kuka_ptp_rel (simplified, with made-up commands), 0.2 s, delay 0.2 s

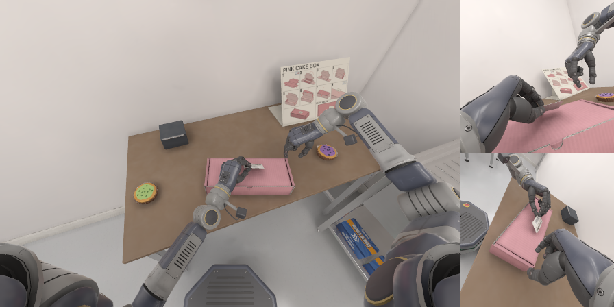R joints 50 70 -70 67 99 -90 -75, 518 -244 134, 0 0 -100, 0 100 0, 23, tips 15 20 124, 15 73 125, 6 44 74, -10 40 66, -21 39 60. L joints -14 -6 -18 97 47 3 -26, 480 -68 111, 60 -62 -51, -65 0 -76, 0, tips 16 -38 125, 21 -49 123, 4 -50 124, -10 -40 66, -21 -39 60. Torso joints 577. Base. Head 0 50. Camera 110 -1 633, 64 0 -77, 0 -100 0

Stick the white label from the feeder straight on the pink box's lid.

R: GRIP(23.5)
L: PTP_REL {A1 -0.28, A2 0.03, A3 0.30, A4 -0.05, A5 -0.46, A6 0.01, A7 0.50}
L: GRIP(0.4)
